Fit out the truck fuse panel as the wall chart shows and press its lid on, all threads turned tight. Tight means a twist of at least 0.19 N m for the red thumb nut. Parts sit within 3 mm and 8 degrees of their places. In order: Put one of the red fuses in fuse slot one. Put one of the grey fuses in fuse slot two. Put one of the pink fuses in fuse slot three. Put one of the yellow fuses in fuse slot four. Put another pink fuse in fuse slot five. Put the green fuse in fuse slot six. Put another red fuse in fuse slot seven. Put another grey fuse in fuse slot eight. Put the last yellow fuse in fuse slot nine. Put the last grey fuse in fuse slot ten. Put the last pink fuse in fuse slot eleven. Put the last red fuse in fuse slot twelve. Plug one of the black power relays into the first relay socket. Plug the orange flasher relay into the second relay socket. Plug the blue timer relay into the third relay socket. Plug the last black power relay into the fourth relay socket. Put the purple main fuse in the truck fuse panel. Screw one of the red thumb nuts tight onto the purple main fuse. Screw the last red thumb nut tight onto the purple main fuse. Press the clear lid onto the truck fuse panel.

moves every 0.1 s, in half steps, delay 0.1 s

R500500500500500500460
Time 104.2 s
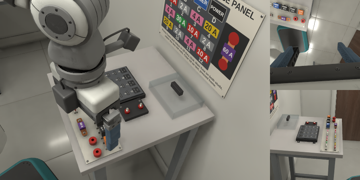C547 R481590312500600499570499428111e398495335

R497504510500514500460
R492510524501534502460
R487522550501548502460
R482532576500554500460
R475542596500554500460
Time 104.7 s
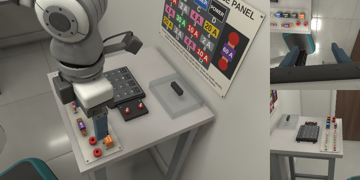C547 R479594321500600499546500411072e397495337

R470544604500554500460
R471546608502554499460
R472546610502554499461
R472548610501554502500
R471548608501554502500
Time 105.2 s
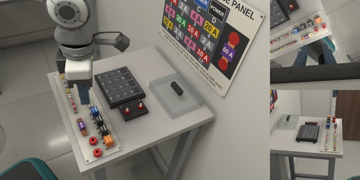C547 R472606348500600499501499400027e395495342

R471548608500554500500
R472546610502556499500
R472546610502556499500
R474548609502554499500
R474550609500554500500
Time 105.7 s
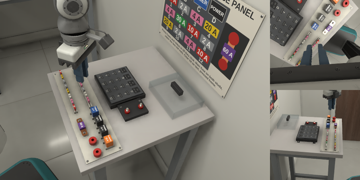C547 R466618376500600499455499411015e401497351

R473554607500554500500
R475556602503554501500
R477556595502554499500
R481548578502554499500
R486536557502554499500
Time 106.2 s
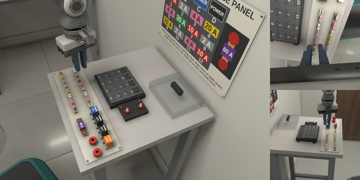C547 R459632400500600499419500441015e409502365

R493520533502542499500
R499508513
hold
hold
R499502498
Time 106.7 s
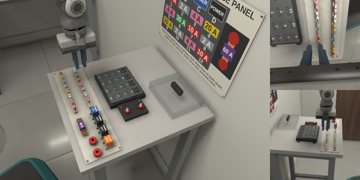C547 R459634404500600500410500457015e411504369

R494510500
R490522502
R484540504
R482550503
R485548499
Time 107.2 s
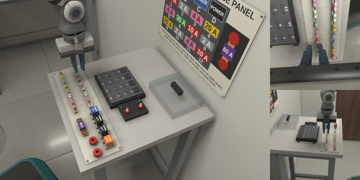C547 R456642405500600500410500457015e414506372

R491534499
R496518500
R498506501
hold
hold
R500510500
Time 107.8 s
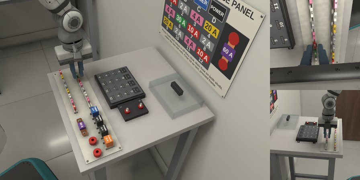C547 R454646405500600500410500457015e416508374

R501522502499502498500
R501530502
R500528500500500500486
R499518498
R500508500
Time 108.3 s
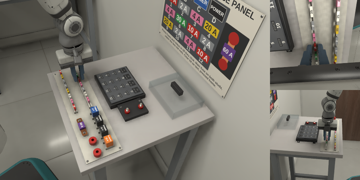C547 R455652405501600500410501457008e420511377

hold
hold
hold
R500500500
R500486500
R504468500
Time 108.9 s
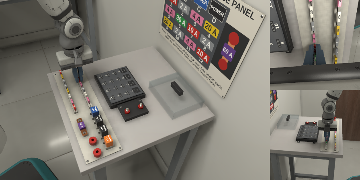C547 R455651405501600500410501457005e419511377

R529454508
R559454518
R590472527
R607490531
R612502534
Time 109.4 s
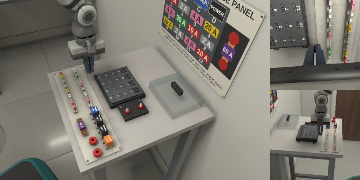C547 R471643410500600500410500457005e422512376

R604504530
R576508524
R546512514
R520510507
hold
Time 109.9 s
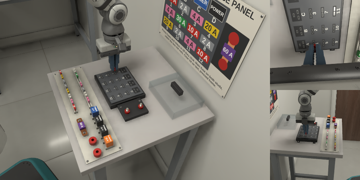C547 R487645415500600500410500457005e432520379

R500500500502500499500
hold
hold
hold
R500508500
R499518498
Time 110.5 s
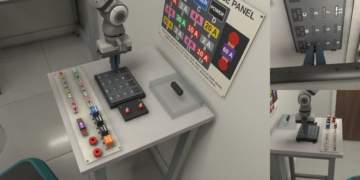C547 R488646415501600500410501457005e432520379

R499524498
R499522498
R500524500
R500526500
R500514500
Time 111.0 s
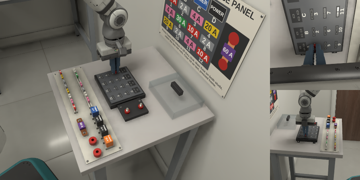C547 R488649414501600500410501457005e434522380

R500500500
hold
R500498500
hold
hold
hold
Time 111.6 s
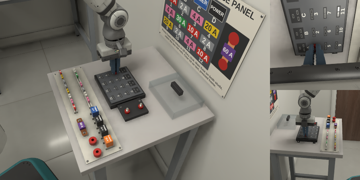C547 R488649414501600500410501457005e434522380

hold
hold
hold
R500498500500500500511
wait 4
R500496500
R498482501
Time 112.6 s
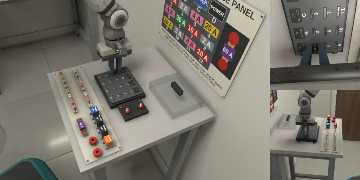C547 R488649414501600500410501457016e434522380

R494470496
R469470476
R441482452
R419492435
R412498429
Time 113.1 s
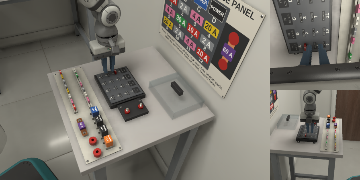C547 R478643407501600500410501457016e426513374

R413502431
R420504437
R441510454
R466514473
R485512489
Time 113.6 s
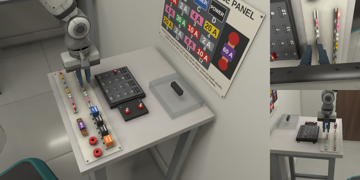C547 R461645394501600501410501457016e419507368

hold
hold
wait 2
R500500500
R500502500
hold
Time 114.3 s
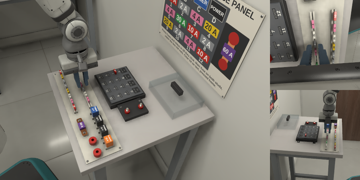C547 R460646393501600500410501457016e419507368

R500502500
hold
hold
R500510500
R499522498
R499530498
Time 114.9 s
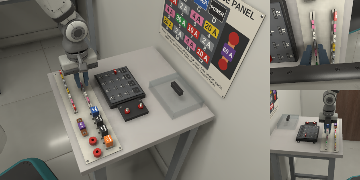C547 R460648393501600500410501457016e421508369

R500528500499500498485
R500518500
R500508500500500500500
hold
hold
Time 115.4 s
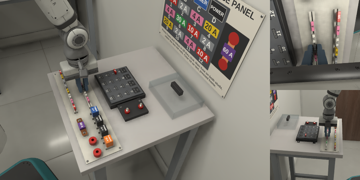C547 R460652393501600500410501457006e423511371

hold
R500498500
R500484500
R505466502
R526454511
R556456523
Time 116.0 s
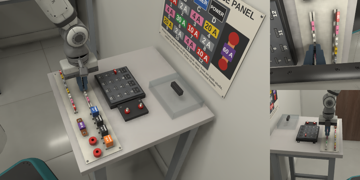C547 R461648393501600500410501457005e420508369

R587472535
R602490542
R605500545
R598504541
R572508530
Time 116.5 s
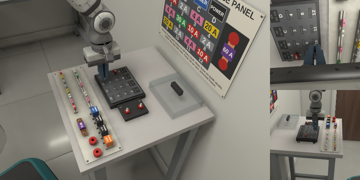C547 R483643402500600500410500457005e430516373

R546514519
R520512507
hold
hold
hold
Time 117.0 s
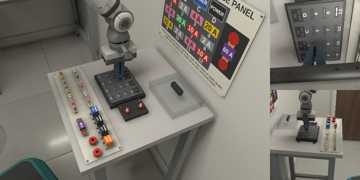C547 R492646406501600500410501457005e434520374

hold
R500508500
R500516500
R500522500
R500522500
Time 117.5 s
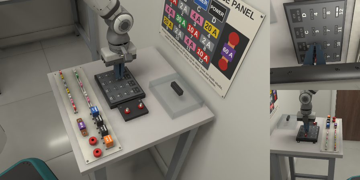C547 R492648406501600500410501457005e435521375

R500522500
R500522500
R500514500
R500498500
R500496500
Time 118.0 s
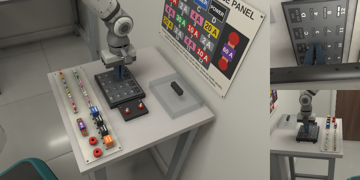C547 R492649406501600500410501457005e436522375

hold
hold
R500498500500500500511
R500500500
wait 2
R500498500
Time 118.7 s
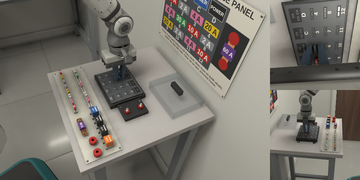C547 R492649406501600500410501457016e436522375

R499494498
R499480498
R493468494
R470470473
R445480446
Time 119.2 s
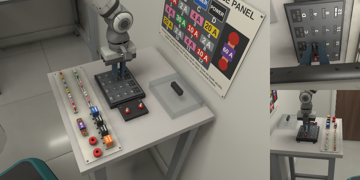C547 R490645404501600500410501457016e433518373

R424492427
R417498419
R417502421
R427504428
R445510448
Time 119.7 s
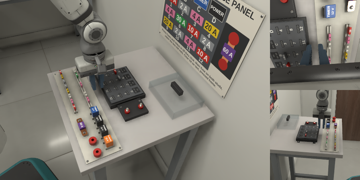C547 R470644385501600500410501457016e422508363

R466516468
R486514486
R496506495
R499500498
hold
hold
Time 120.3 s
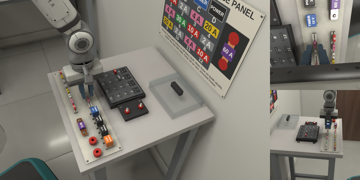C547 R466646381501600500410501457016e422507362

R500510500
R500522500
R500530500
R500528500500500500485
R500518500
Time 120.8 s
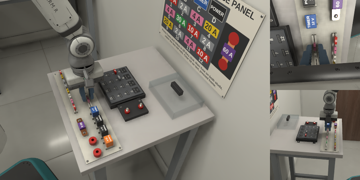C547 R466651381501600500410501457016e426510364

R500508500
hold
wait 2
R500498500
R500484500
R505466502
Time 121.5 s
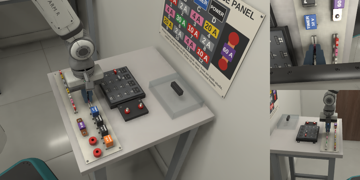C547 R466652381501600500410501457005e426510364

R527454513
R552456529
R582472545
R596490555
R602502557
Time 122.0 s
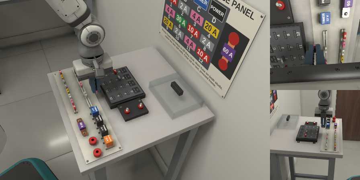C547 R478643387501600500410501457005e427511365

R593504552
R568508538
R541514523
R519512510
hold
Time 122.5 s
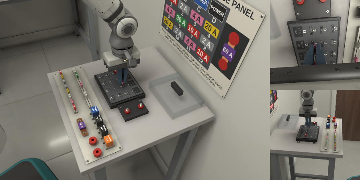C547 R495645397501600500410500457005e436520370

hold
hold
hold
R500508500
R500516500
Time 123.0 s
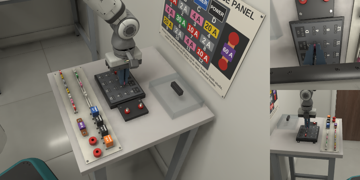C547 R496646397501600500410501457005e437520370

R500522500
R500522500
R500522500
R500522500
R500512500
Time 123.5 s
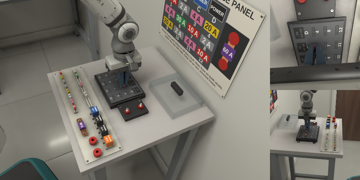C547 R496649397501600500410501457005e438522371

R500498500
R500496500
hold
hold
R500498500500500500511
R500500500
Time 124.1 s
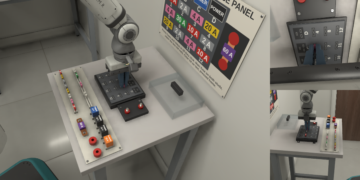C547 R496649397501600500410501457007e438521371

hold
hold
R499498498
R499494498
R499480498
R491468499
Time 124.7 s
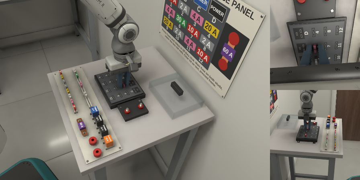C547 R496649397501600500410501457016e438521370

R459470494
R420480488
R393492484
R381498482
R379502483
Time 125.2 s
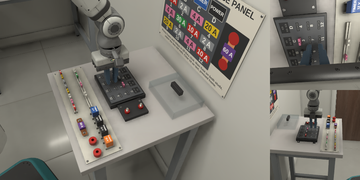C547 R479644395501600500410501457016e425511368

R381502482
R386500482
R395502483
R422510487
R452516493
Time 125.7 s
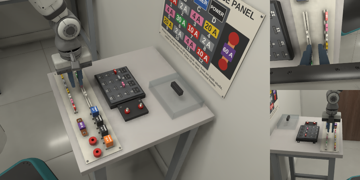C547 R451644391501600500410501457016e412504366

R480514497
hold
hold
hold
R503510501
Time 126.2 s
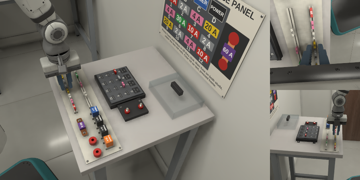C547 R447646390501600500410501457016e413504367

R501522502
R500530500
R500528500500500500485
R500518500
hold
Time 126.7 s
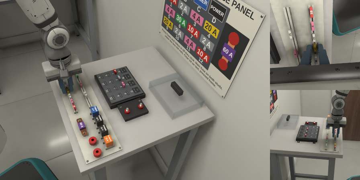C547 R447652390500600500410500457011e417507370

hold
hold
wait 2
R500486500
R504470499
R523456498
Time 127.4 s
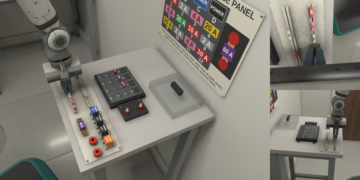C547 R447651391501600500410500457005e415506369

R547454499
R579468499
R600488498
R613500497
R617502497
